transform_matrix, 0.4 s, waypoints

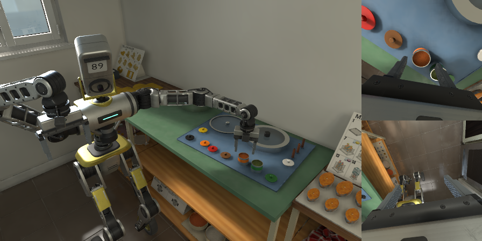R 386 -254 1202, 0 0 -100, 0 -100 0, 110. L 526 474 906, 0 0 -100, 85 52 0, 72. Base. Camera 1099 -385 1641, -68 55 -49, 64 76 -4
right matrix: 1.000 0.000 0.001 0.386 0.000 -1.000 0.000 -0.254 0.001 0.000 -1.000 1.202; gripper: 0.110
left matrix: -0.523 0.852 -0.002 0.526 0.852 0.523 0.002 0.474 0.003 0.000 -1.000 0.906; gripper: 0.072
base: 0.000 0.000 0.000

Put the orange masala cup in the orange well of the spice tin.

right matrix: 1.000 0.000 0.000 0.386 0.000 -1.000 0.000 -0.254 0.000 0.000 -1.000 1.202
left matrix: -0.523 0.852 0.003 0.525 0.852 0.523 0.004 0.472 0.002 0.004 -1.000 0.866
